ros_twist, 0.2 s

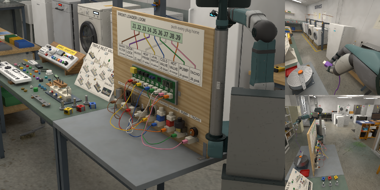R 546 245 523, 21 53 -82, 98 -17 14, 4, tips 15 34 124, 17 62 125, 7 45 63. Base. Camera -1808 81 995, 92 22 -33, 23 -97 -1

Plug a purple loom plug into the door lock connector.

twist: {linear: {x: 0.035, y: 0.012, z: 0.186}, angular: {x: 1.19, y: -0.29, z: -0.56}}
gripper: {position: 0.000}
thumb: {thumb_x: 0.000, thumb_y: 0.000, thumb_z: 0.000}
index: {index_x: 0.000, index_y: 0.000, index_z: 0.000}
middle: {middle_x: 0.000, middle_y: 0.000, middle_z: 0.000}
cmd_vel: {linear: {x: 0.000, y: 0.000}, angular: {z: 0.00}}
